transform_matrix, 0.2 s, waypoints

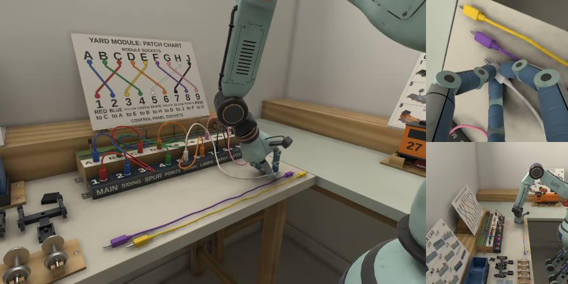R 385 -182 16, -9 -61 -78, 11 78 -62, 7, tips 0 -10 146, 12 5 146, -11 4 146. Base. Camera -39 349 326, 76 -56 -33, -58 -81 4
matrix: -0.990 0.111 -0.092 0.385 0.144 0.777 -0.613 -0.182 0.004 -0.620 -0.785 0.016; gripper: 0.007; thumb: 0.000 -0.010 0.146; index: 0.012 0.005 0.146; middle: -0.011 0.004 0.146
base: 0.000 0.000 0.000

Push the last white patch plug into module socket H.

matrix: -0.991 0.106 -0.084 0.385 0.135 0.778 -0.613 -0.182 0.000 -0.619 -0.785 0.031; gripper: 0.000; thumb: 0.000 -0.004 0.143; index: 0.001 0.001 0.141; middle: 0.000 0.000 0.141
base: -0.001 0.000 0.000
